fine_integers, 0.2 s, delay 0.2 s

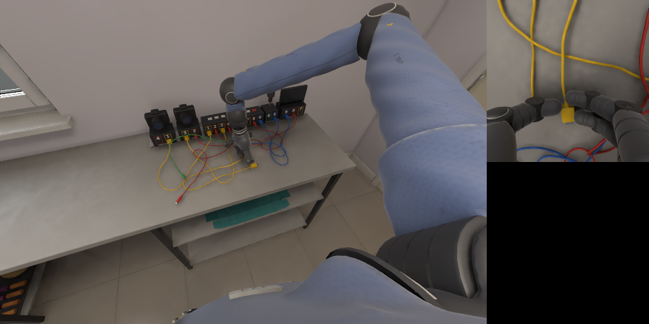R 718 -236 18, 1 -14 -99, 99 12 0, 10, tips 0 -20 159, 15 5 160, -15 20 161. Base. Head -19 49. Camera 132 -31 701, 62 -21 -76, -32 -95 0
71795,-23639,1803,20099,22763,-1443,1000,0,-1987,15872,1517,528,15998,-1517,1996,16053,0,0,0,-3250,8511

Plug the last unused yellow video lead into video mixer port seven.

72260,-23920,4273,19599,23189,-1424,0,0,-1484,15623,1517,152,15759,-1517,1401,15764,-4,-4,0,-3247,8510
